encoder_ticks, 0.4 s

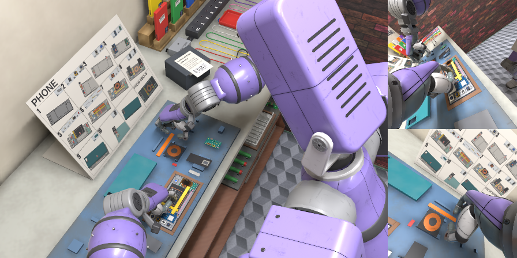R joints 82 52 -77 109 39 -66 63, 517 -183 39, -8 1 -100, 100 1 -8, 16, tips 17 25 106, 17 68 108, 7 44 73, -10 40 65. L joints 92 45 -91 104 93 -47 -40, 428 63 28, 0 2 -100, 0 100 2, 0, tips 33 -78 94, 29 -111 121, 5 -40 64, -10 -38 59. Torso joints 445. Base. Camera 92 491 1057, 29 -56 -78, -88 -47 0
2985,2641,1170,3284,2494,1294,2764,16,17,25,106,17,68,108,7,44,73,-10,40,65,3091,2563,1014,3228,3104,1509,1592,0,33,-78,94,29,-111,121,5,-40,64,-10,-38,59,445,0,0,2048

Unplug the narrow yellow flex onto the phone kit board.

2956,2571,1131,3452,2361,1111,2959,16,17,25,106,17,68,108,6,43,74,-10,40,66,3104,2557,992,3226,3095,1515,1605,0,33,-78,94,28,-110,122,5,-40,63,-10,-38,59,445,0,0,2048
